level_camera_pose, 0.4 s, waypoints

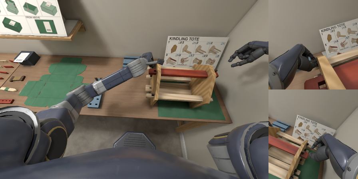R 465 335 340, -34 94 2, 7 0 100, 7, tips 15 31 125, 15 62 125, 6 44 74, -10 40 66, -21 39 59. L 120 469 459, 46 85 25, -2 30 -95, 0, tips 16 -37 124, 16 -54 126, 7 -45 63, -10 -42 56, -22 -41 51. Base. Head 4 60. Camera 1534, 0 87 50, 100 0 0
R616584335466594502507500600007t500500500i500500500m500500500r500500500l500500500 L530617365546585525498530405000t500500500i500500500m500500500r500500500l500500500 B500500500 E500500

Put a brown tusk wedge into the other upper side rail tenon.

Ri500501500l501500499 L530618364545586524497528404000t502489496i503512495r500500501l501500500 E499500
